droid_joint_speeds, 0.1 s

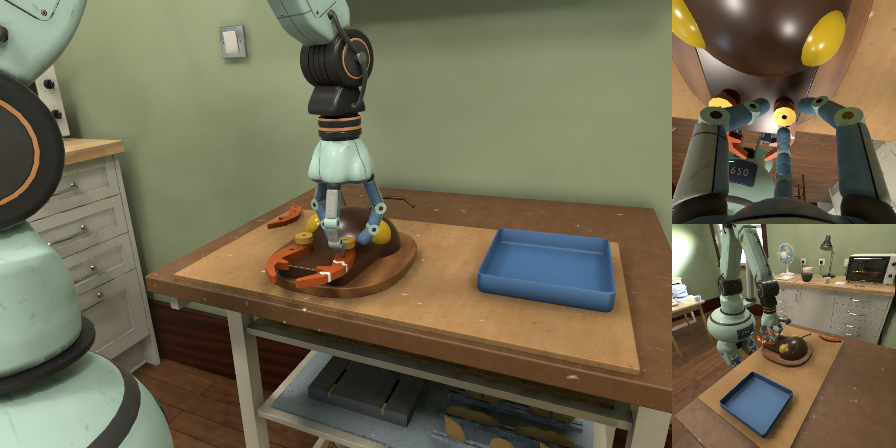R joints 13 17 121 4 33 91, 374 -93 80, 0 0 -100, -28 -96 0, 39, tips 0 -27 146, 24 14 147, -24 13 146. Torso joints 241. Base. Camera -186 -430 331, 80 50 -33, 52 -85 -5

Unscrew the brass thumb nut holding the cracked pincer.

[0.00, 0.00, -0.01, 0.01, 0.01, 1.92, 0.73, 0.000, 0.000, 0.000, 0.000, 0.000, 0.000, 0.000, 0.000, 0.000, 0.000, 0.000, 0.000, 0.00]
